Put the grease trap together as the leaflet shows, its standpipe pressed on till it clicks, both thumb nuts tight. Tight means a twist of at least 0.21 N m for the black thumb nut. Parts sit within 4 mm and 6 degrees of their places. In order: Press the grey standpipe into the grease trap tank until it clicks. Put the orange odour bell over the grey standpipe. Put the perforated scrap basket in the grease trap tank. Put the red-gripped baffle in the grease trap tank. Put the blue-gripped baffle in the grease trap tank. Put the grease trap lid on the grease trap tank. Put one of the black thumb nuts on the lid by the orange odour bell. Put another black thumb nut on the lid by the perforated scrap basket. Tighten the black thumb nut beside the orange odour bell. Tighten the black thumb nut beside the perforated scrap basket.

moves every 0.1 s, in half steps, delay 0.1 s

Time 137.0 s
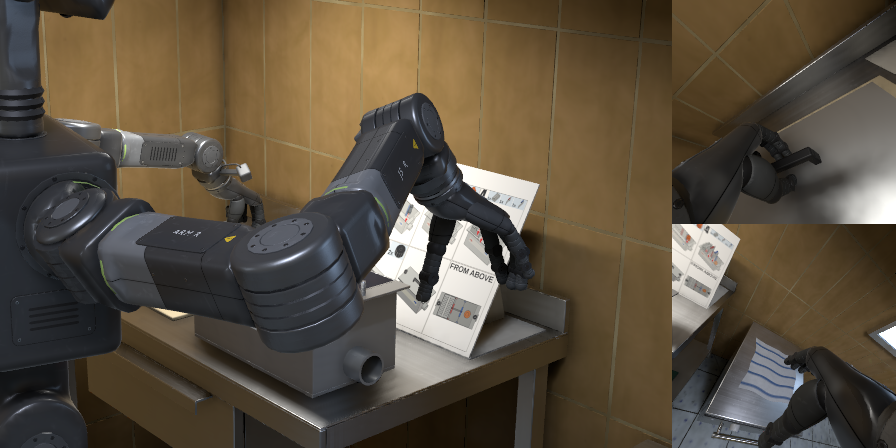C517 R538621558500600500588500548096t515488623i521606624m504606625r487607622l472604602e490590473 L456680785500600500436500424019t515470625i523436625m506436625r490460566l478461559e388616710

Lt500495500i500504500m500505500
Li500504500m500505500
Lt500496500i500504500m500505500
Lt500495500i500504500m500505500
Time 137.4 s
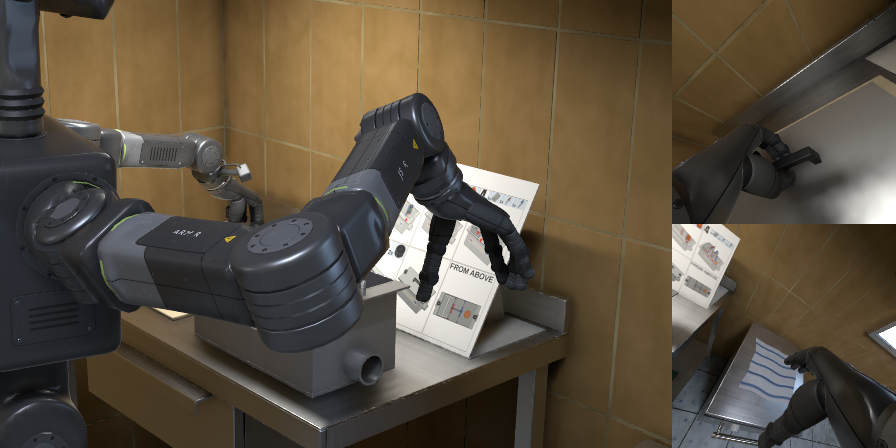C517 R538621558500600500588500548096t515488623i521606624m504606625r487607622l472604602e490590473 L456680785500600500436500424008t515465625i523441625m506442625r490460566l478461559e388616710

Lt500495500i500504500m500505500
Lt500495500i500504500m500505500
Lt500500499i500504500m500504500
Lt500500499i500505500
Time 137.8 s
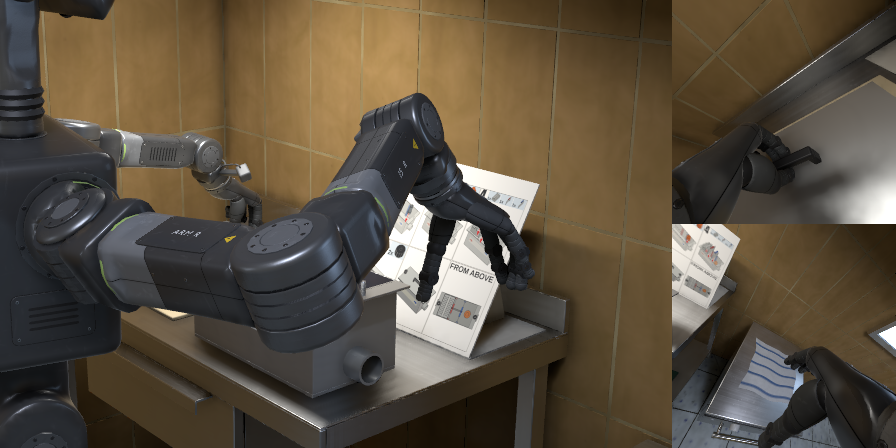C517 R538621558500600500588500548096t515488623i521606624m504606625r487607622l472604602e491590473 L456680785500600500436500423000t515462625i523445625m506448626r490460566l478461559e388616710

Lt500496499i500501500m500501499
L500494497t501486496i499504498m499504497r500500499l501500499
L494478494t502476491i498508496m499509495r500500497l501500497e486482505
L490454490t503471486i497511494m499512493
